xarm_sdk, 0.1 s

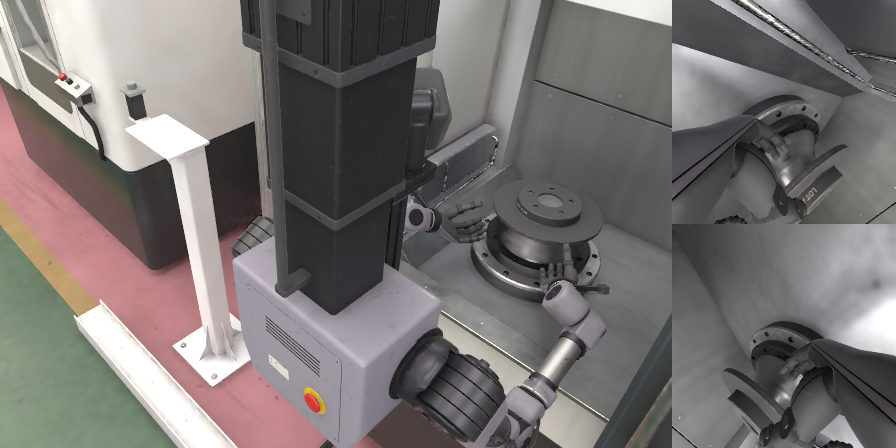R 711 -107 1058, 81 53 25, 32 -4 -95, 73, tips 15 4 125, 25 91 126, 5 93 126, -15 90 122, -37 89 109. L 711 149 1051, 81 -52 27, -32 0 95, 63, tips 15 -8 125, 24 -86 126, 5 -86 126, -14 -85 122, -36 -84 110. Base. Camera -430 -422 1977, 56 55 -62, 71 -70 2
right.set_servo_cartesian([710.7, -106.6, 1058.1, -75.4, -11.6, -59.5])
right.set_gripper_position(645)
right.move_thumb(15.2, 4.2, 124.8)
right.move_index(24.6, 91.4, 125.7)
right.move_middle(5.0, 92.7, 125.7)
right.move_ring(-14.6, 90.1, 121.7)
right.move_little(-37.0, 89.4, 108.9)
left.set_servo_cartesian([711.0, 148.5, 1051.4, 74.1, -9.5, 59.7])
left.set_gripper_position(561)
left.move_thumb(15.2, -7.7, 124.5)
left.move_index(24.0, -86.0, 125.6)
left.move_middle(5.0, -86.0, 125.5)
left.move_ring(-14.2, -85.4, 122.0)
left.move_little(-35.9, -84.4, 109.8)
base.move(0.0, 0.0, 0.0)

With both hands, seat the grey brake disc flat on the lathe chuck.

right.set_servo_cartesian([651.2, -107.0, 1058.1, -75.2, -11.6, -59.2])
right.move_thumb(15.3, 3.2, 124.8)
right.move_index(24.4, 90.7, 125.8)
right.move_middle(5.0, 90.7, 125.7)
right.move_ring(-14.8, 91.1, 121.7)
right.move_little(-36.9, 90.7, 108.9)
left.set_servo_cartesian([650.8, 147.3, 1051.4, 73.8, -9.6, 59.4])
left.set_gripper_position(639)
left.move_thumb(15.3, -2.9, 124.4)
left.move_index(24.4, -89.8, 125.3)
left.move_middle(5.0, -90.0, 125.2)
left.move_ring(-14.4, -89.8, 121.7)
left.move_little(-36.4, -88.0, 109.7)
base.move(-0.1, 0.1, 0.0)
